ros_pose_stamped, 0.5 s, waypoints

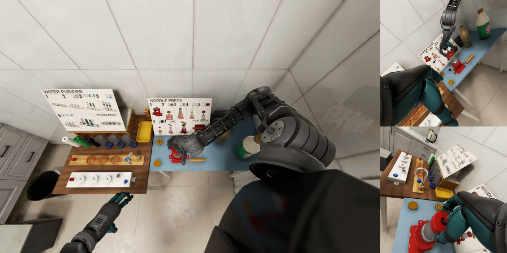R 372 -202 201, 0 1 -100, 100 -5 -1, 51, tips 14 13 125, 24 78 125, 7 79 125, -11 43 55. L 386 147 312, 0 0 -100, -24 97 0, 96, tips 15 12 123, 21 -106 124, 4 -106 125, -13 -107 122. Base. Head -60 63. Camera 192 -55 918, 23 -39 -89, -87 -50 0
right_pose: {position: {x: 0.3715, y: -0.2019, z: 0.2007}, orientation: {x: -0.725, y: -0.689, z: -0.003, w: 0.006}}
right_gripper: {position: 0.0506}
right_thumb: {thumb_x: 0.0144, thumb_y: 0.0126, thumb_z: 0.1246}
right_index: {index_x: 0.0238, index_y: 0.0777, index_z: 0.1253}
right_middle: {middle_x: 0.0065, middle_y: 0.0787, middle_z: 0.1254}
right_ring: {ring_x: -0.0107, ring_y: 0.0429, ring_z: 0.0554}
left_pose: {position: {x: 0.3856, y: 0.1468, z: 0.3119}, orientation: {x: -0.120, y: 0.993, z: 0.002, w: 0.003}}
left_gripper: {position: 0.0960}
left_thumb: {thumb_x: 0.0150, thumb_y: 0.0120, thumb_z: 0.1231}
left_index: {index_x: 0.0211, index_y: -0.1057, index_z: 0.1242}
left_middle: {middle_x: 0.0040, middle_y: -0.1062, middle_z: 0.1253}
left_ring: {ring_x: -0.0126, ring_y: -0.1069, ring_z: 0.1215}
base: {forward: 0.0000, left: 0.0000, turn_left: 0.000}
head: {pan: -1.047, tilt: 1.101}

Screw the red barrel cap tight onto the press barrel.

right_pose: {position: {x: 0.3706, y: -0.2018, z: 0.1996}, orientation: {x: -0.796, y: -0.605, z: 0.001, w: 0.001}}
right_gripper: {position: 0.0360}
right_thumb: {thumb_x: 0.0173, thumb_y: 0.0341, thumb_z: 0.1215}
right_index: {index_x: 0.0231, index_y: 0.0673, index_z: 0.1244}
right_middle: {middle_x: 0.0064, middle_y: 0.0680, middle_z: 0.1231}
right_ring: {ring_x: -0.0103, ring_y: 0.0425, ring_z: 0.0556}
left_pose: {position: {x: 0.3852, y: 0.1467, z: 0.3118}, orientation: {x: -0.120, y: 0.993, z: 0.002, w: 0.003}}
base: {forward: -0.0001, left: 0.0001, turn_left: 0.000}
head: {pan: -1.045, tilt: 1.101}
